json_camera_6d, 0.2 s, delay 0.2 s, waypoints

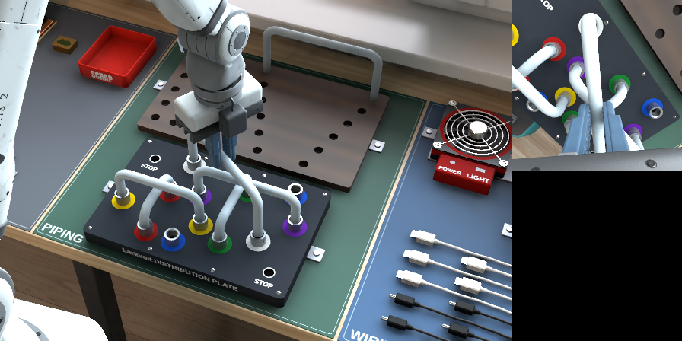R -48 -23 1129, 1 67 75, 83 -42 36, 12. Camera 939, -1 -67 -74
{"arm": {"position": [-0.048, -0.023, 1.129], "rotation": [-0.559, -0.613, 0.557, 0.829, -0.424, 0.365], "gripper": 0.012}}

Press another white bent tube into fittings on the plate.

{"arm": {"position": [-0.048, -0.018, 1.133], "rotation": [-0.559, -0.613, 0.558, 0.829, -0.424, 0.365], "gripper": 0.000}}
